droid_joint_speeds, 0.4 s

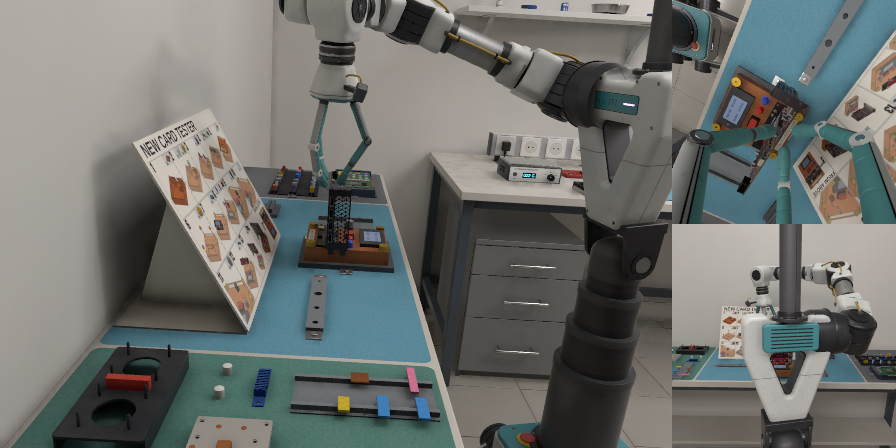R joints 118 20 -109 73 -70 93 -119, 595 -49 170, -2 -11 -99, 98 -21 0, 22, tips 0 -17 199, 14 9 199, -15 9 199. Torso joints 295. Base. Camera 790 900 398, -21 -93 -31, -98 20 6

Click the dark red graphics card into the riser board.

[0.03, 0.30, 0.00, 0.24, 0.01, -0.13, -0.05, 0.88, 0.000, 0.000, 0.000, 0.000, 0.000, 0.000, 0.000, 0.000, 0.000, 0.002, 0.000, 0.000, 0.000]
